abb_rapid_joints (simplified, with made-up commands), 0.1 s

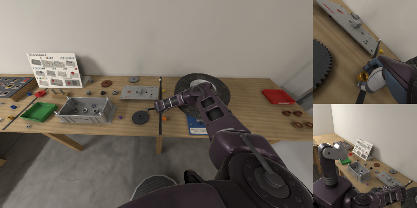R joints 74 32 -123 75 -146 47 -72, 571 -203 16, 0 0 -100, 93 -37 0, 18, tips 12 25 104, 20 55 105, 5 55 105, -8 33 52, -17 33 47. Torso joints 802. Base. Head -20 50. Camera 124 -29 668, 60 -22 -77, -34 -94 0
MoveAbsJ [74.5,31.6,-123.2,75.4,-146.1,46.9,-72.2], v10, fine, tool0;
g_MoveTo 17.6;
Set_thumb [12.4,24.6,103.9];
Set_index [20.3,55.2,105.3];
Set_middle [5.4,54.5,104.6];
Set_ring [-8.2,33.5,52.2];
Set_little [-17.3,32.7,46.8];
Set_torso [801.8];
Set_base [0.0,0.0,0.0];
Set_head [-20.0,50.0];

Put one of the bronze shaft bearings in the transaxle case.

g_MoveTo 2.5;
Set_thumb [13.4,32.6,101.9];
Set_index [18.9,48.7,103.3];
Set_middle [5.3,50.8,103.4];
Set_ring [-8.2,33.5,50.1];
Set_little [-17.3,32.7,44.8];
Set_base [0.1,0.2,0.0];
